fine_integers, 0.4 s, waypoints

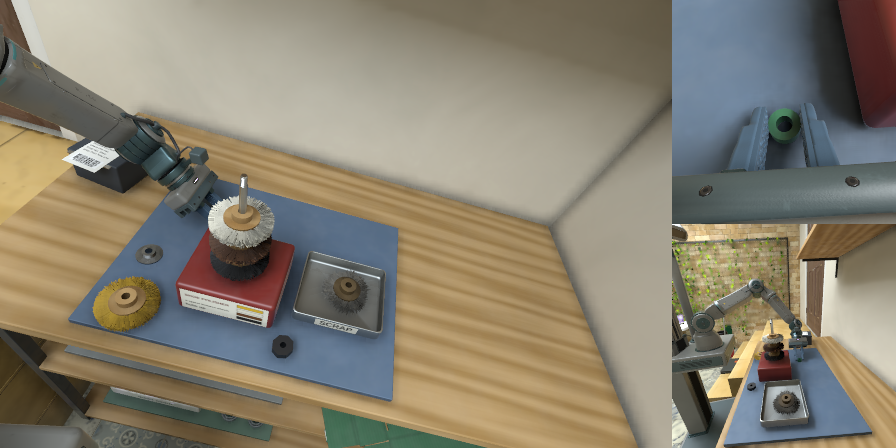R 584 -209 31, -13 -73 -67, -99 17 0, 25. Camera 51 -317 605, 70 -16 -70, -1 -98 22
58444,-20875,3122,15591,-18470,6840,2487

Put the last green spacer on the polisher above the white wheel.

57190,-20708,8533,15470,-18462,6855,2
